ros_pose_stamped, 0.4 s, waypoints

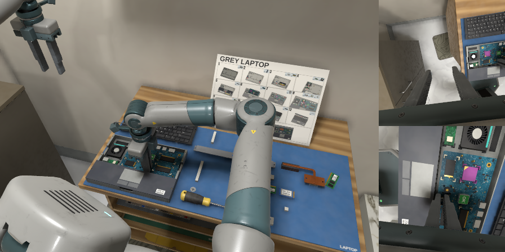R 540 25 857, 0 0 -100, 98 -19 0, 8. L 699 340 1154, 0 -1 -100, -19 -98 1, 52. Base. Camera -56 -180 1696, 69 6 -72, 8 -100 0
right_pose: {position: {x: 0.5396, y: 0.0250, z: 0.8570}, orientation: {x: -0.773, y: -0.635, z: 0.001, w: 0.000}}
right_gripper: {position: 0.0078}
left_pose: {position: {x: 0.6985, y: 0.3399, z: 1.1537}, orientation: {x: 0.996, y: -0.094, z: -0.002, w: 0.004}}
left_gripper: {position: 0.0516}
base: {forward: 0.0000, left: 0.0000, turn_left: 0.000}

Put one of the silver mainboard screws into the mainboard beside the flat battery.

right_pose: {position: {x: 0.5394, y: 0.0256, z: 0.8547}, orientation: {x: -0.769, y: -0.639, z: 0.002, w: 0.003}}
right_gripper: {position: 0.0004}
left_pose: {position: {x: 0.6981, y: 0.3389, z: 1.1540}, orientation: {x: 0.996, y: -0.095, z: -0.001, w: 0.003}}
base: {forward: 0.0000, left: 0.0002, turn_left: 0.000}
